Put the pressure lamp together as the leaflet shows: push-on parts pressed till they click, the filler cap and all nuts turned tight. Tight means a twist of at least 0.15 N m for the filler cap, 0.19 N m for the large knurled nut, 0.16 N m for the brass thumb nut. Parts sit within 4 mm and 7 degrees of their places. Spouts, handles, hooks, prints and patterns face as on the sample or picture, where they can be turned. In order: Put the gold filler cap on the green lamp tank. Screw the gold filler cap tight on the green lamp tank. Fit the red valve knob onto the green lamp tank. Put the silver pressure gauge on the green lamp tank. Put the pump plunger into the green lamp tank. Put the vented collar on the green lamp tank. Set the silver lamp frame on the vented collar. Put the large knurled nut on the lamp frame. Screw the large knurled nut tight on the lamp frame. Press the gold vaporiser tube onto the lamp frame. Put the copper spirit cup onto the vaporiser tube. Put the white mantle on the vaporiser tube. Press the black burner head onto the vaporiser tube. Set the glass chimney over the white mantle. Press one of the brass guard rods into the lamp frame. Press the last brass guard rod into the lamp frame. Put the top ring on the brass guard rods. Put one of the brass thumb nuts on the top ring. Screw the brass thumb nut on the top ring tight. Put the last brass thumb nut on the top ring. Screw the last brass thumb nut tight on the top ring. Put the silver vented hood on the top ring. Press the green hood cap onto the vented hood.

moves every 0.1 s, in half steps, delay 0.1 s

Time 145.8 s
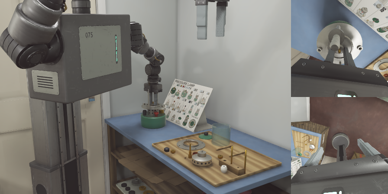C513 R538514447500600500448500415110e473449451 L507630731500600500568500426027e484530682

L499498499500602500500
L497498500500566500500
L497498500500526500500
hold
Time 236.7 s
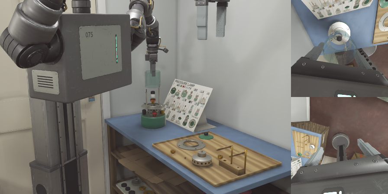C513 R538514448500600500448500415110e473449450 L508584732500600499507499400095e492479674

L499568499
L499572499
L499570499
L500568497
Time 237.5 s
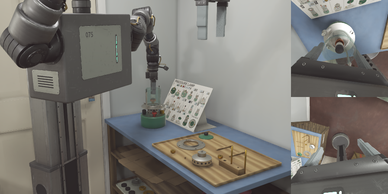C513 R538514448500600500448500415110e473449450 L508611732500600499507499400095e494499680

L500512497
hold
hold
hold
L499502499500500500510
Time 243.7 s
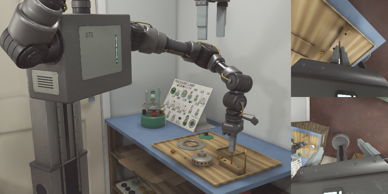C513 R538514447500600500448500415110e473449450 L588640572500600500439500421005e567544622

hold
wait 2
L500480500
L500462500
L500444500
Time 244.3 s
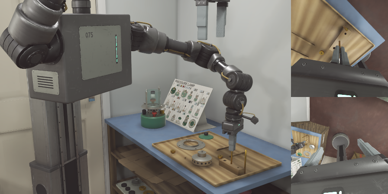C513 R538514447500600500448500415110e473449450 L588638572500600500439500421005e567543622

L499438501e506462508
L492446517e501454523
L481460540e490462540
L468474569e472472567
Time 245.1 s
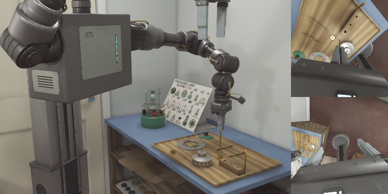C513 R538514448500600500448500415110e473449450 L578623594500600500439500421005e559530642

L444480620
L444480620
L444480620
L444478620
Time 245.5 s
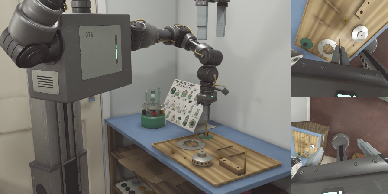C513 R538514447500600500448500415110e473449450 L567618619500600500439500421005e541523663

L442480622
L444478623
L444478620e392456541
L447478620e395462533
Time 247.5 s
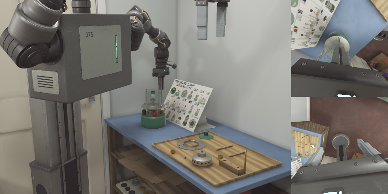C513 R538514448500600500448500415110e473449450 L519604722500600500438500421005e485500681

hold
hold
L501510499
L501518499
L501522499
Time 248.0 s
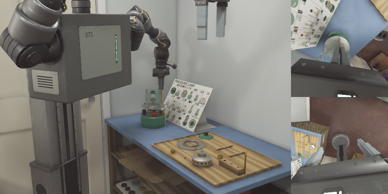C513 R538514447500600500448500415110e473449450 L520605722500600500438500421005e485500681

L500522500
L499524499
L499526499
L500526500
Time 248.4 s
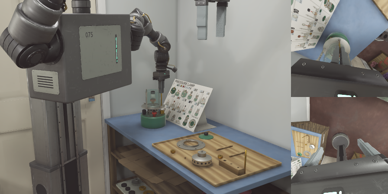C513 R538514448500600500448500415110e473449450 L520610722500600500439500421005e486504682

L500530500
L500532500
hold
hold
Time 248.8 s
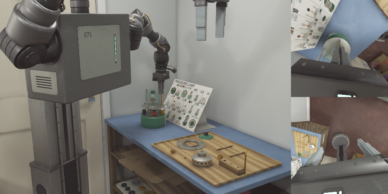C513 R537514446500600501448501415110e473449450 L520610722501600501439501421005e487505682

hold
hold
L501518501
L501506501e494502500
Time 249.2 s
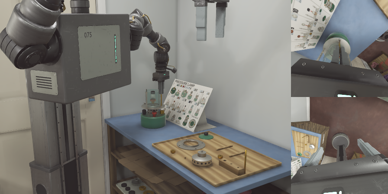C513 R538514446500600501448501415110e473449450 L520610722501600501439501421005e487505682

L500502500
L500498500
hold
hold
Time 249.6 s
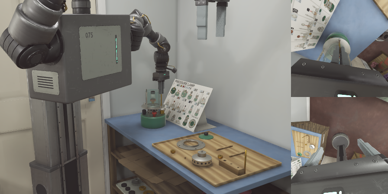C513 R538514448500600500448500415110e473449450 L520610722500600500439500421005e485504682

hold
hold
L500498500500500500514
hold
hold
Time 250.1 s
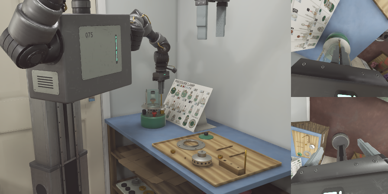C513 R538514448500600500448500415110e473449450 L520610722500600500439500421008e485504682

hold
L499496499
L500482500
L500464500
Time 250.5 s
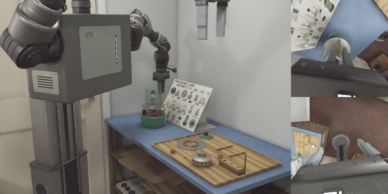C513 R538514447500600500448500415110e473449450 L520609722500600500439500421019e485504682

L500446497500498500500
L501440493500494500500
L511456477500490500500
L520480458500488500503
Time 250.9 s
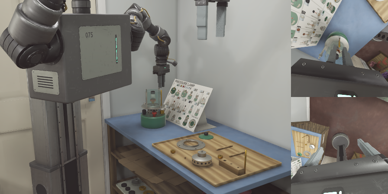C513 R538514447500600500448500415110e473449450 L520599721500600500441500419019e484497681

L535504431500484500500e489500500
L544516410499478501500e492512503
L554522394499474501500e503522506
L558522387500472500500
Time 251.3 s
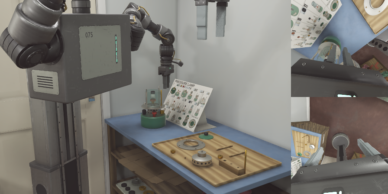C513 R538514448500600500448500415110e473449450 L529600703499600500454500411022e482497681

L562524380500470500500
L559524380500470500500
L559524380499470499500
L560524381499470499500e561536500
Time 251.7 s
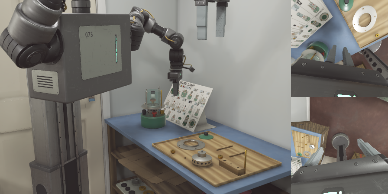C513 R538514447500600500448500415110e473449450 L542605679500600500473500404022e490502681

L559524382500472500500e572540497
L560522381500472500500e589540488
L559522380499470501500e599536480
L559524380499470501500e603542473
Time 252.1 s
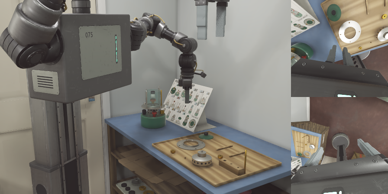C513 R538514448500600500448500415110e473449450 L552609658500600500491500400022e502508680

L560524378500470500500e608540465
L560524381500470500500
L559522380500470500500
L558524381500470500500
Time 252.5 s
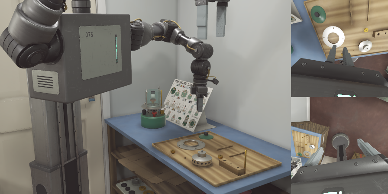C513 R538514448500600500448500415110e473449450 L565614633499600500512500401022e525516673

L559522380499470499500
L560524381499470499500
L559522382500470500500
L559522382500472500500e587530403
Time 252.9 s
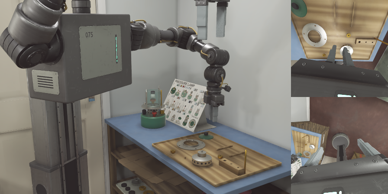C513 R538514447500600500448500415110e473449450 L577619609500600500532500405022e546525658

L559522380500472500500
L560522381501470499500
L558524381501470499500
L556524385500472500500
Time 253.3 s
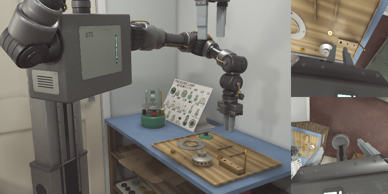C513 R538514447500600500448500415110e473449450 L589624584499600500551500414022e562531637

L551520397499476499500
L542518413499478499500
L528522444500484497500
L513524471501490499500
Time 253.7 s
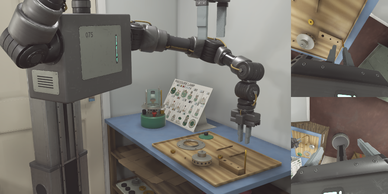C513 R538514447500600500448500415110e473449450 L599629564499600500565500424022e571537615

L507518490
hold
hold
hold
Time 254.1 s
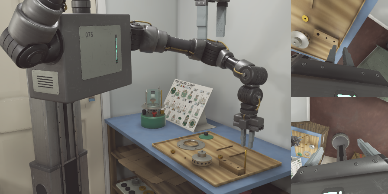C513 R538514447500600500448500415110e473449450 L600632562500600500567500426022e572539609

hold
L497516500
L496532502
L497540503
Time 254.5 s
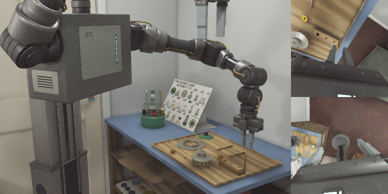C513 R538514447500600500448500415110e473449450 L600634562500600500567500426022e572540609

L500536500497500500500
L497524500
L499510499
L500502500
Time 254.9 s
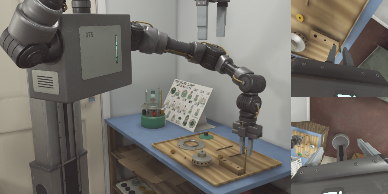C513 R538514447500600500448500415110e473449450 L600640562499600499567500426022e571544609

hold
hold
L500500500500500500478
hold
hold
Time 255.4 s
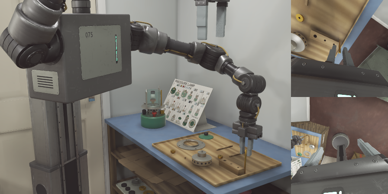C513 R538514447500600500448500415110e473449450 L600640562500600499567500426022e571544609

hold
hold
hold
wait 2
L499482499
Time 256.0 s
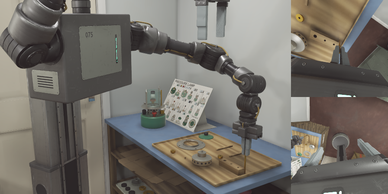C513 R538514447500600500448500415110e473449450 L600640562500600499567500426005e571544609

L499462499
L500444500500498500500
L497436503500496500500
L488442519500492500500e501460531
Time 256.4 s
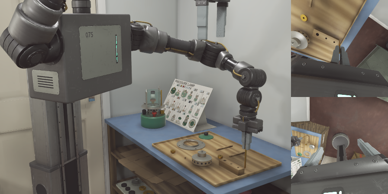C513 R538514447500600500448500415110e473449450 L600632562500600499568499427005e572541610

L477452539500488500500e494454550
L462462569500480500500e482464574
L447466591501476501500e467472596
L438468606500472500500e453474610
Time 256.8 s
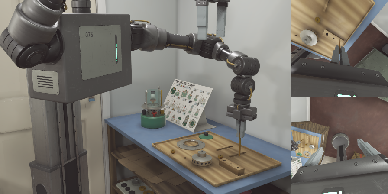C513 R538514447500600500448500415110e473449450 L594623572500600499575499434005e570533620

L435466612500470500500
L432464615499468501500
L431464614500468503500
L432464612501470501500
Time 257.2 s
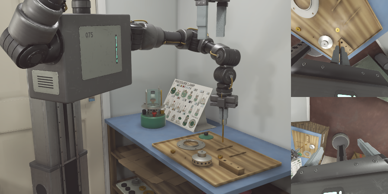C513 R538514448500600500448500415110e473449450 L581616595501600499588499452005e558527644

L432464612501470501500
L432464615500470500500
L434464614499470501500
L434466614499470501500
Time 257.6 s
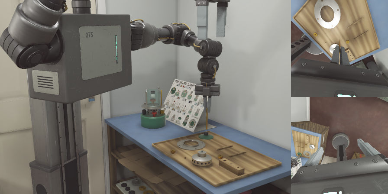C513 R538514447500600500448500415110e473449450 L565607621501600499597499475005e533519668

L432466612501470501500e383448557
L432464612501470501500e382428546
L435462612501470501500e382428534
L436462611500468500500
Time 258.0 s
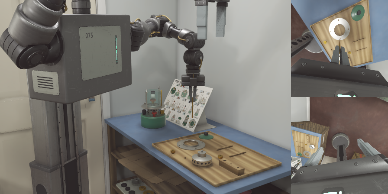C513 R538514448500600500448500415110e473449451 L553601642500600499600500493005e514510677

L432464612500468500500
L434464614500470500500
L434466614500470500500e394466501
L434466614503470500500e401474497
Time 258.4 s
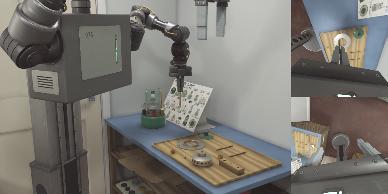C513 R538514447500600500448500415110e473449450 L540594665500600499599500515005e490499681

L434464614503470500500
L432464612501470501500
L434464611500468500500
L434464614500468500500
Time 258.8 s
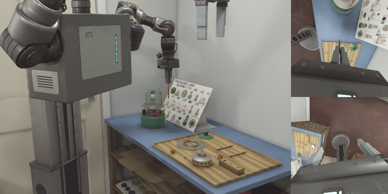C513 R538514447500600500448500415110e473449450 L526586688500600500593500536005e472493679

L434464614501470501500
L434464614501470501500
L435466612501470501500
L434466614503468500500
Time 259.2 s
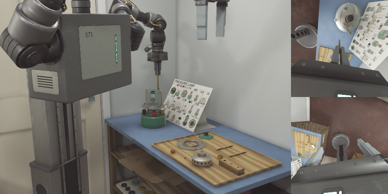C513 R538514447500600500448500415110e473449450 L513579711501600499583500556005e466488677

L434470614501468499500
L438490606500472500500
L447520593501476501500
L462564569501482501500
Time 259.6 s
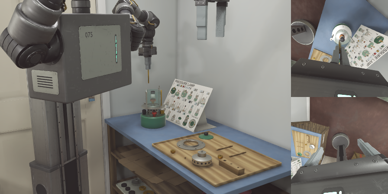C513 R538514447500600500448500415110e473449450 L499575733501600499570500572005e471489678

L477596544501488501500
L491612521e519592518
L497608506e512588511
L503584497
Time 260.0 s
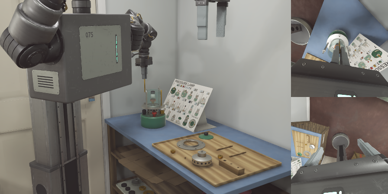C513 R538514448500600500448500415110e473449450 L495594742501600500564500577005e478504682

L503556497
L501526499
L501508499
R499500499
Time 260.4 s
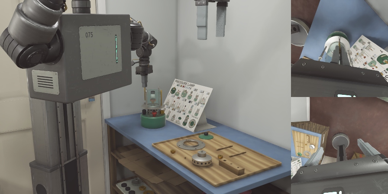C513 R538514448500600500448500415110e473449450 L495604742501600500564500577005e480514683

hold
hold
L497508500
L499518501
L499522501
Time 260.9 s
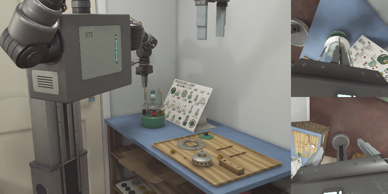C513 R538514447500600500448500415110e473449450 L495604742501600500564500577005e480515683

L500522500
L500524500
L500526500
L499528499
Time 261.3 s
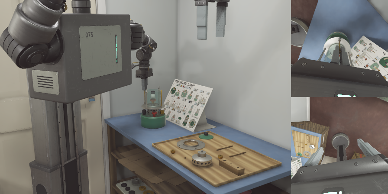C513 R538514448500600500448500415110e473449450 L495609742501600500564500577005e481519683

L500530500
L501532499
hold
hold
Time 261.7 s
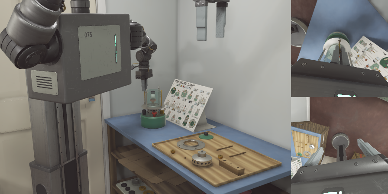C513 R538514446500600501448501415110e473449450 L495610742501600501564499577005e483521683

hold
hold
L500518500
L500506500
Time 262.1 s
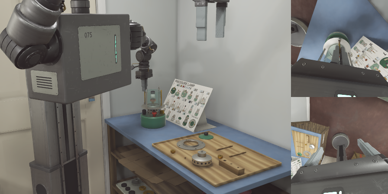C513 R538514446500600501448501415110e473449450 L495610742501600500564499577005e482520683

L500500500
L499498499
hold
hold
